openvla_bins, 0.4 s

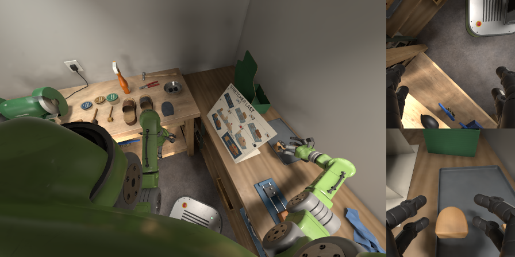R 561 85 779, -24 -34 91, 96 -24 16, 66, tips 18 -41 143, 18 41 143, -18 41 142, -18 -41 143. L -160 100 741, 7 54 84, -45 77 -46, 126, tips 18 74 147, 18 -74 147, -18 -74 147, -18 74 147. Base. Camera 1589, 0 -56 -83

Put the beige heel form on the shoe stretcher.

127 134 148 128 128 128 133 128 128 128 128 128 128 128 128 128 128 128 128 128 128 128 128 128 128 255 128 128 128 128 128 128 128 128 128 128 128 128 128 128 128
